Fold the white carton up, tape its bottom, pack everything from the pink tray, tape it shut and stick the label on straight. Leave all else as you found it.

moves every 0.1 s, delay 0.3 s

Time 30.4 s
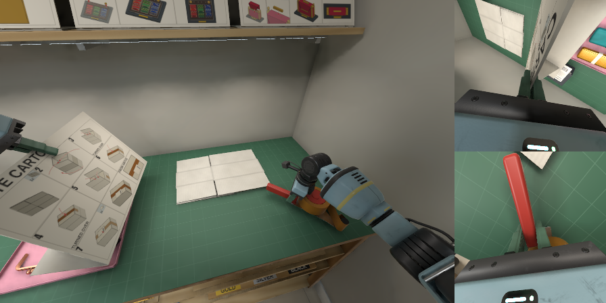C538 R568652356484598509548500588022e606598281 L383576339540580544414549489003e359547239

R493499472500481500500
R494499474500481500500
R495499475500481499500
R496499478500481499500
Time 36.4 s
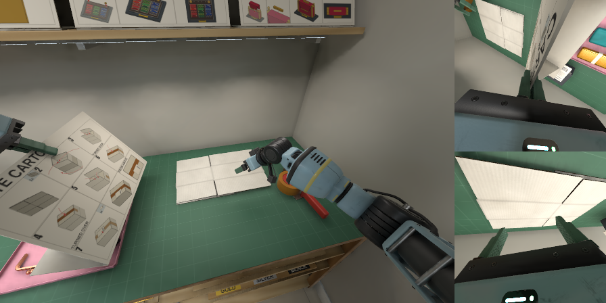C538 R521629384462577550420499441100e590590295 L383576339540580544414549489003e359547239

hold
hold
R500507501
R500517504
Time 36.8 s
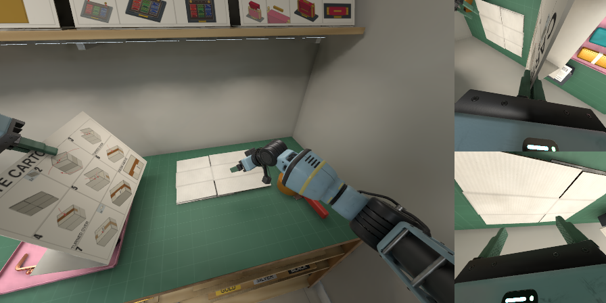C538 R518629386460574553420500440100e588591295 L383576339540580544414549489003e359547239

R499530507
R498539510
R497541509
R498535507
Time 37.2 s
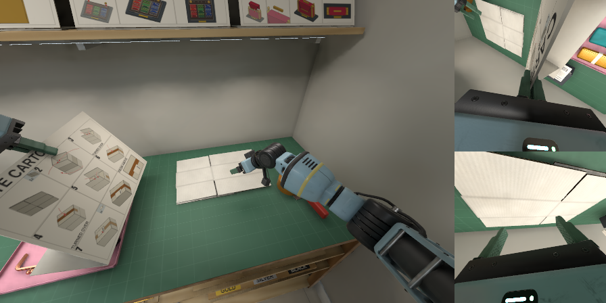C538 R518634387460574553420500440100e586592295 L383576339540580544414549489003e359547239

R500526504
R500518501
R500511500
R500509499
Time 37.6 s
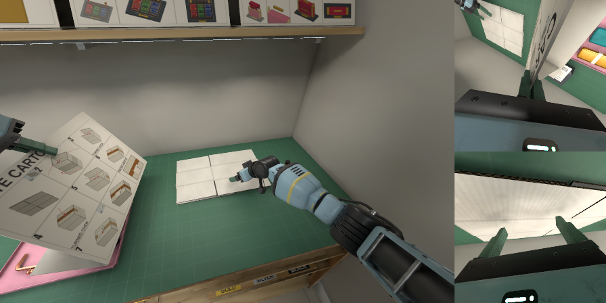C538 R517651390459575553420499440100e577596295 L383576339540580544414549489003e359547239

hold
hold
R500509499
hold
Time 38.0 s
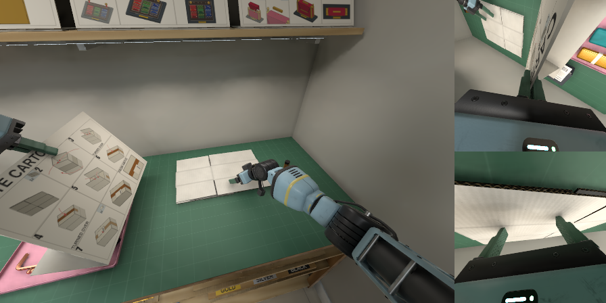C538 R517654391458573554420499440099e574597295 L383576339540580544414549489003e359547240

R500509498
R501509493
R502509486
R504509473
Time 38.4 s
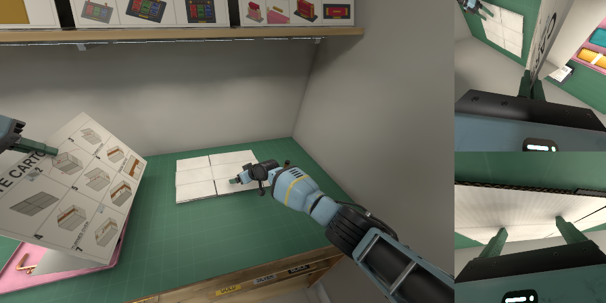C538 R517654391458573553420498440099e574597295 L383576339540580544414549489003e359547239

R506509461e532513482
R507509456e534512479
R507509455
R507509455
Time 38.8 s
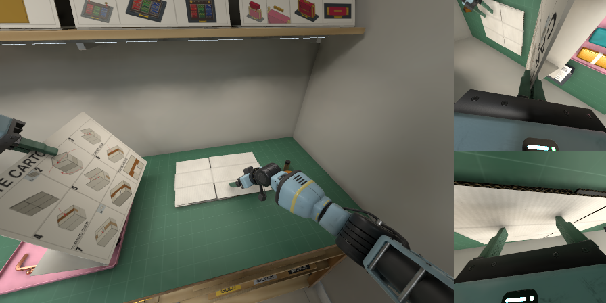C538 R518653384458573554420498441099e581600291 L383576339540580544414549489003e359547239

R507509455
R507509455
R507509455
R507509455
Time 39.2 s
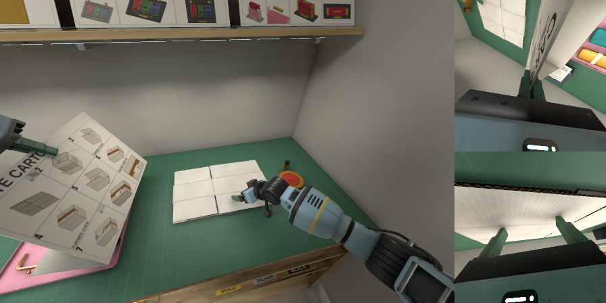C538 R520653368458572555419498441099e595605282 L383577339540580544414549489003e359547239

R507509454
R507509454
R506509455
R503509455e513503479
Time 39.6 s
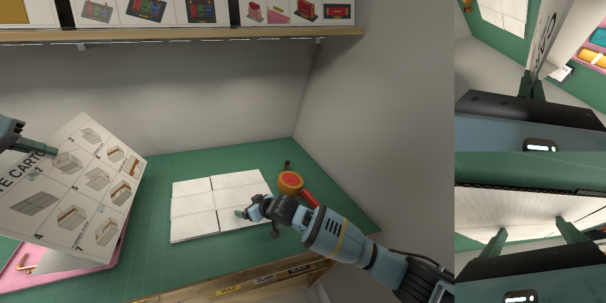C538 R522654348458572555419498441099e604609271 L383576339540580544414549489003e359547239

R499509455
R495509456
R493508459
R494508468
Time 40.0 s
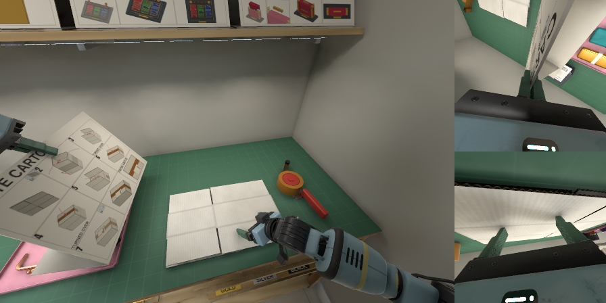C538 R523654330458573555420498441099e611611261 L383576339540580544414549489003e359547239

R496508479
R499508488
hold
hold
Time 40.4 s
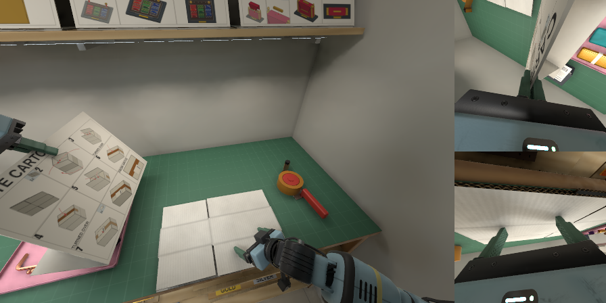C538 R520654316458573555419498441099e613614253 L383576339540580544414549489003e359547239

hold
R502503498
R503495501
R505481507
R505467512500499499500
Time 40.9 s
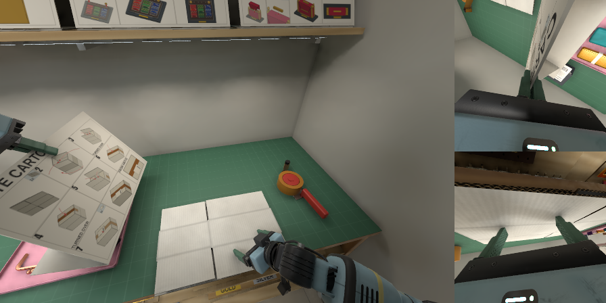C538 R520654315458573555420499441099e613615251 L383576339540580544414549489003e359547239

R506464513
R505465513
R504473510e504488516
R503483507
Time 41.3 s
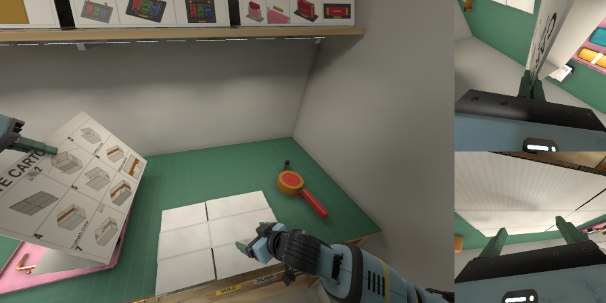C538 R522644318459574553420499440100e614612256 L383576339540580544414549489003e359547239

R501493503
hold
R500501499
hold
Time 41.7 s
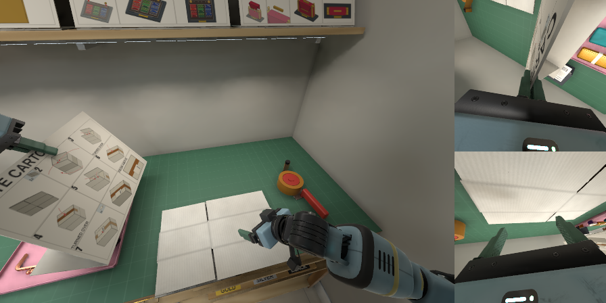C538 R524633322459574553420500440100e615607262 L383576339540580544414549489003e359547239

hold
hold
hold
R500501499
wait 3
B500500496
B501498484
B503495468
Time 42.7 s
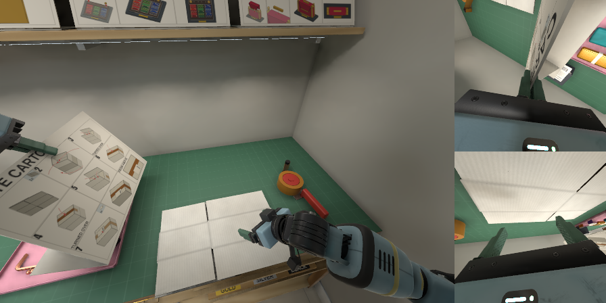C538 R523633322459574553420500440100e615607262 L383576339540580544414549489003e359547239

B505492452
B506491441
R501501501 B507490435
B507489434
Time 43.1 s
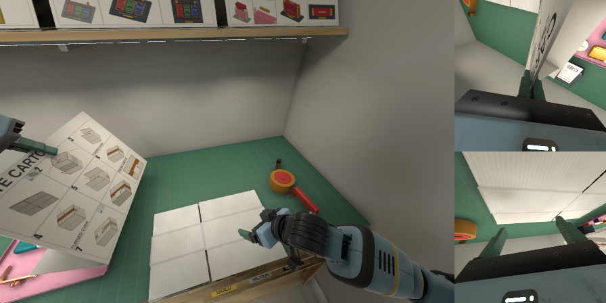C538 R524633322460574553420500440100e614607264 L383576339540580544414549489003e358547236

B506490438
B505492447
B504494459
B502496474
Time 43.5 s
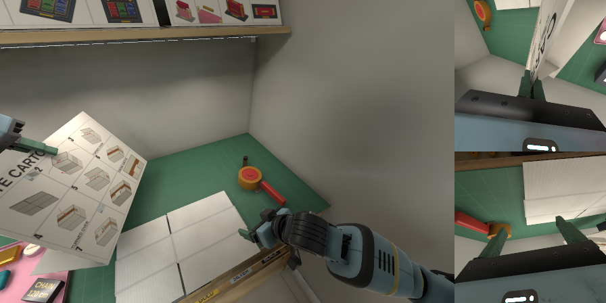C538 R524633322459574553420499440100e614607264 L383576339540580544414549489003e358547235

B501498490
hold
hold
hold
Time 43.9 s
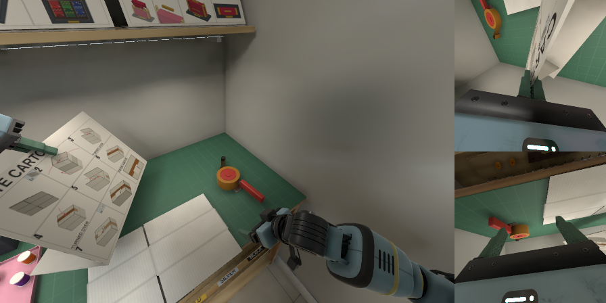C539 R523633322459574553420499440100e615607262 L383576339540580544414549489003e358547238

hold
hold
L500499500500497499500
L500499500500494499500
L500499500500490500500
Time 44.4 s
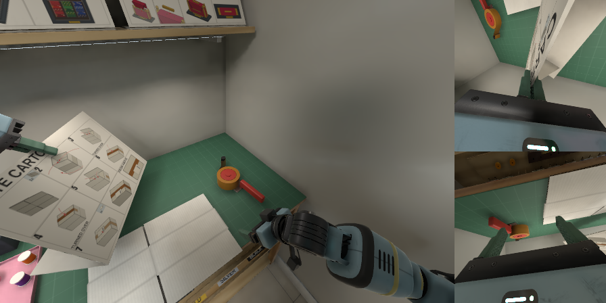C538 R524633322459574553420500440100e615607262 L383576339540580544414549489003e359547239

L499499501500485500500
L499499501500483499500
L499499500500483499500
L499499500500483499500
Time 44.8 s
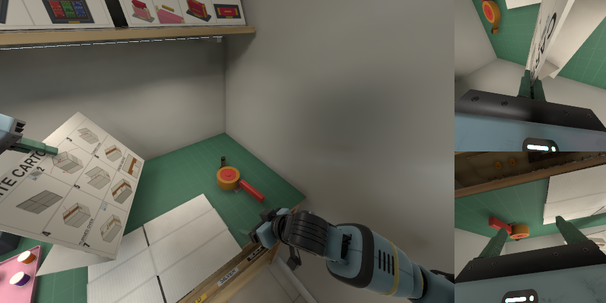C538 R523633322459574553420500440100e615607262 L383576339535580548415549480003e358547237

L499499501500482499500
L500499501500482499500
L500499500500482499500
L499499500500482498500
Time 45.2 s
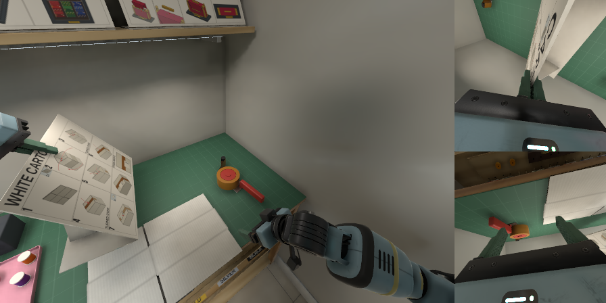C538 R523633322459574553420500440100e615607262 L382576340521580556423549458003e358547234

L500499500500482498500
L501501501500482499500
L502501504500482500500
L504502507500483499500
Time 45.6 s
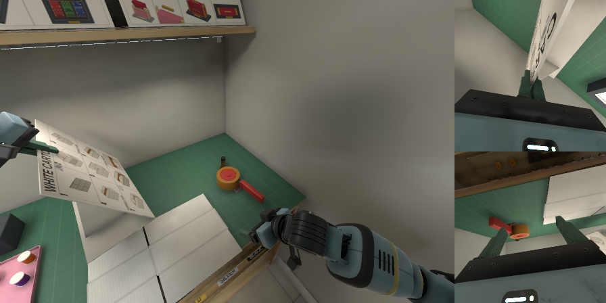C538 R523633322459574553420500440100e615607262 L381576340504580560439549438003e358547235

L506503509500483499500e506494520
L507504511500482499500
L509503514500482499500
L512507517500482499500
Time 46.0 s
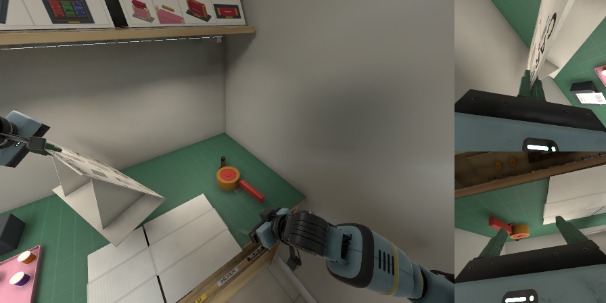C538 R523633322459574553420500440100e615607262 L382577342487580558459549423003e359546240

L514507520500482500500
L515508523500482500500
L517508526501482499500
L519510528501482499500e531497543
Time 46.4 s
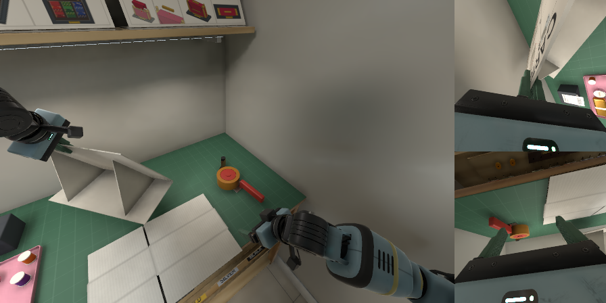C538 R523634322459574553420500440100e615607262 L385579347473581553480549415003e364544253

L521511530500482500500
L523510532500482500500
L524511533501483499500
L522511532501484500500
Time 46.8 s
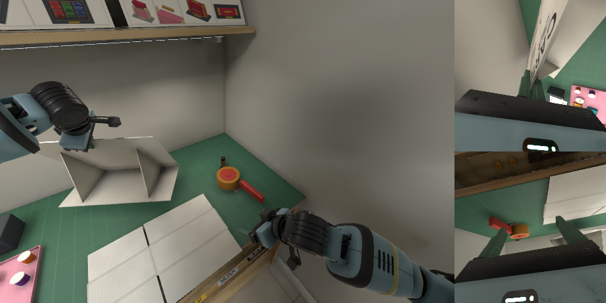C538 R523634322459574553420500440100e615607262 L392583358459581543505549413003e375544271

L520511529500484500500
L518510524500487500500
L514511519501491500500
L510512515501493500500
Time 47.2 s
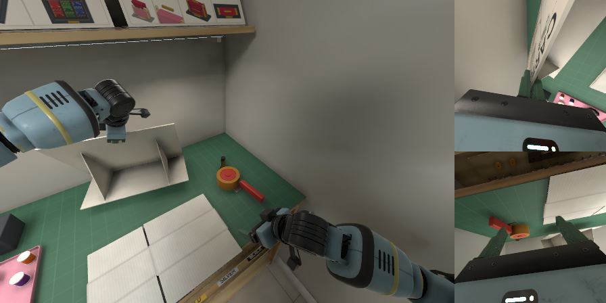C538 R523633322459574553420500440100e615607262 L402588373448581528532549419003e396545290

L509512513501493500500
L507515509500495501500
L503519504
L499517500
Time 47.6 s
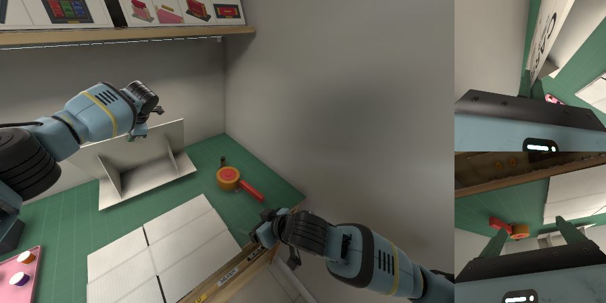C538 R523633322459574553420500440100e615607262 L409593382444581518546548425003e417549299

L499511500501500499540
L499507500500499498540
L499507500499500498540
L500500501500500498532
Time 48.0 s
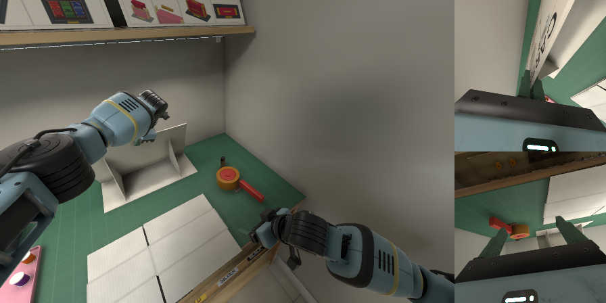C538 R523633322459574553420499440100e615607262 L410600385441579516547550428003e426553301

hold
hold
hold
hold
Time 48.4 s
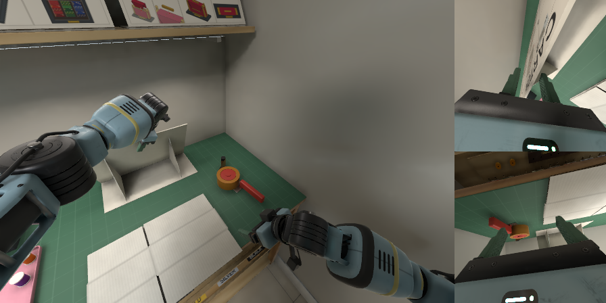C538 R523633322459574553420499440100e615607262 L410602385442580515549549428047e427554301

hold
hold
hold
L499500500
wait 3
R502499500501499498488 L505494498
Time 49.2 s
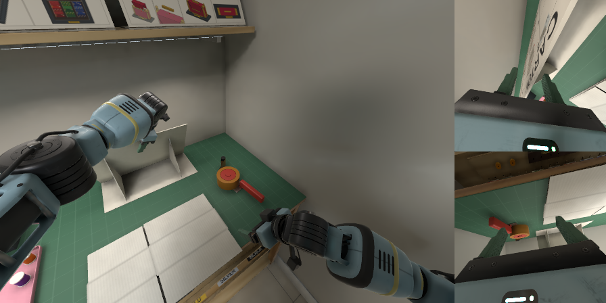C538 R523633322459574553420499440100e615607262 L410602385442580515549549428050e427554301

R504499501503497496460 L510486497
R507498502506495492460 L518474494
R510497502507493489460 L527468489e494480499
R512496503508492487460 L531471479e485480496
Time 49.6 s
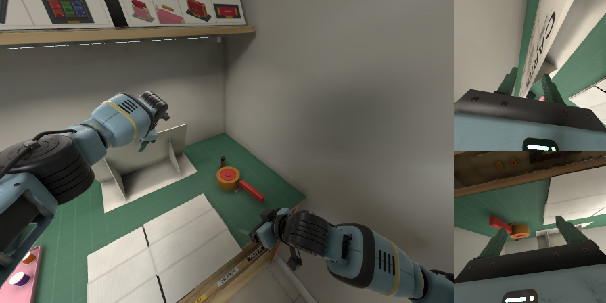C538 R524633322460574554421502439093e615607262 L412600384442580515549549428050e426553301

R512497503508492486467 L531482470499501500505
R511496503508492486500 L532492465498503500500
R512497503508491486500 L533502465497506499511
R513496503508491485500 L531508476495511499500
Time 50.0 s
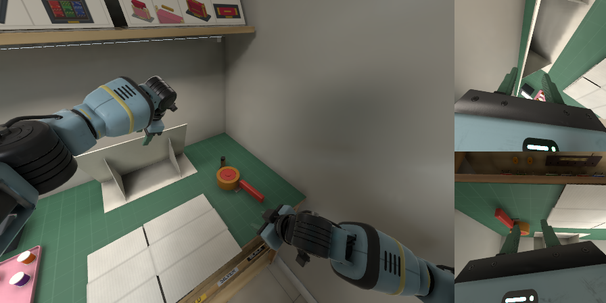C538 R528632323467575558430522432035e617603264 L423588378442580516549549428051e422546300

R512496503508492485500 L527511488493515498511
R512497503507492485500 L525513495492517498500e503502501
R512496503506492485500 L523512498493517498511e505501502
R512496503506492485500 L523511499493517498500e505502502
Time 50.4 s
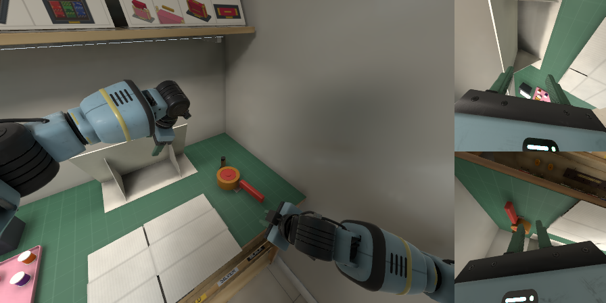C538 R534630324476574563447545428024e620600266 L437589366445581519539545420073e415546298

R512496503506491485500 L523512498493517498507
R512496503506492485500 L523512498494517499500
R512495503506492484500 L523510499495517499503
R511496503505492484500 L523511498495517499500
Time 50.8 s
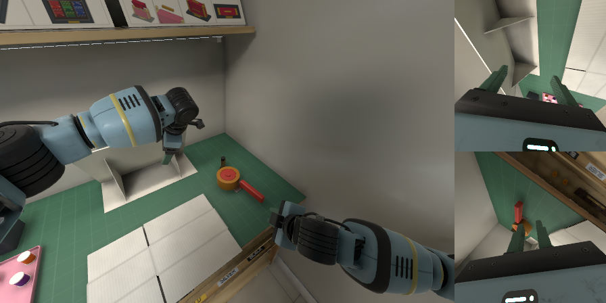C538 R539628325484572568469562428024e622596267 L447594364453585523517534408095e417547299

R511497503505493486500 L523512498495518499500
R509498502504495489500 L522511498496518499500
R506498501502497493500 L522511498496518500500
R502499500501498497500 L523511499497518500500e507502501
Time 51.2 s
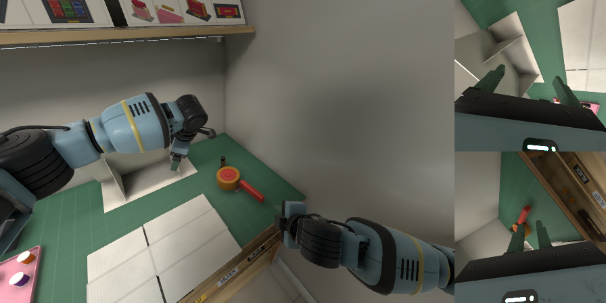C538 R544626327492569572494572431024e623593269 L458599363461588527492526404099e419549299

L523511499497518500500e507501501
L523510498497518500500
L522512498497518500500
L522511499498518501500
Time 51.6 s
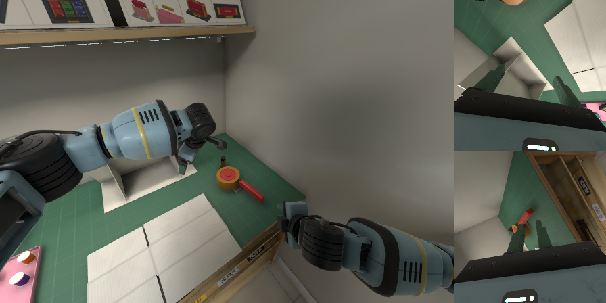C538 R546626327495567574504574433024e624591269 L468604363469590532466521408099e422551300

L523511498499518501500
L523511498499518501500
L523510498499518501500
L523510499500518501500
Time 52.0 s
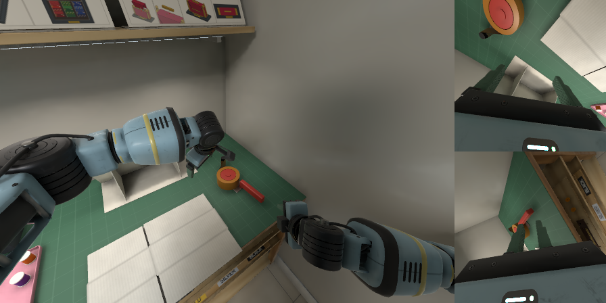C538 R546626327495567574504574433024e624591269 L476608362476591535444517419099e425553301

L522511499501518502500e508502501
L522511498501518502500e509501501
L523510498500518502500
L523510498501518502500
